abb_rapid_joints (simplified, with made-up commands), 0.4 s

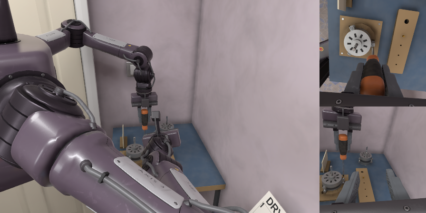R joints 53 64 -94 130 15 -19 -138, 464 -19 296, 66 71 -27, 75 -60 26, 44. L joints 103 38 -115 91 -72 11 27, 523 207 228, -1 -2 -100, 91 -42 0, 29. Torso joints 921. Base. Camera 48 -554 707, 54 73 -42, 81 -59 1
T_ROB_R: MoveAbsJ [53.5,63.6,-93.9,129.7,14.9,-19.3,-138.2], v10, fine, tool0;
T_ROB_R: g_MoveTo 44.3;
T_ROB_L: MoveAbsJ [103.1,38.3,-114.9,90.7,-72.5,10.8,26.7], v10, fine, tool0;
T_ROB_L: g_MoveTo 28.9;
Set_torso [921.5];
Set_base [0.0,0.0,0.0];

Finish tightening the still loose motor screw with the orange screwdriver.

T_ROB_R: MoveAbsJ [53.4,63.5,-93.9,129.6,14.9,-19.2,-138.3], v10, fine, tool0;
T_ROB_L: MoveAbsJ [100.0,39.1,-112.3,90.3,-73.0,8.2,46.6], v40, fine, tool0;
T_ROB_L: g_MoveTo 0.6;
Set_base [0.1,0.0,0.0];
